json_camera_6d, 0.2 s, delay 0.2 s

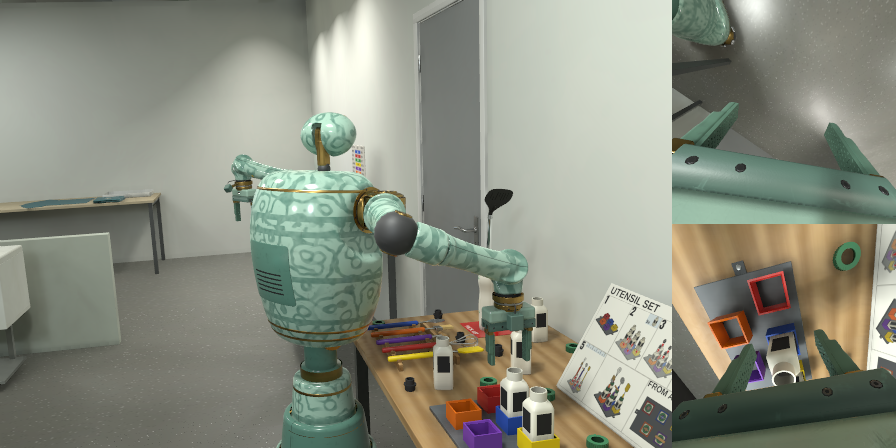R 397 306 1400, 6 99 16, 98 -8 17, 74. L -352 -18 2384, 5 99 16, -65 -9 76, 110. Base. Camera 1502, -5 -99 -16
{"right": {"position": [0.397, 0.306, 1.400], "rotation": [-0.176, -0.148, 0.973, 0.983, -0.083, 0.165], "gripper": 0.074}, "left": {"position": [-0.352, -0.018, 2.384], "rotation": [-0.760, 0.141, -0.635, -0.649, -0.095, 0.755], "gripper": 0.110}, "base": [0.000, 0.000, 0.000]}

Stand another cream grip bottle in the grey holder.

{"right": {"position": [0.411, 0.277, 1.497], "rotation": [-0.177, -0.151, 0.973, 0.983, -0.082, 0.166], "gripper": 0.074}, "left": {"position": [-0.351, -0.017, 2.385], "rotation": [-0.760, 0.141, -0.635, -0.649, -0.094, 0.755], "gripper": 0.110}, "base": [0.000, 0.000, 0.000]}
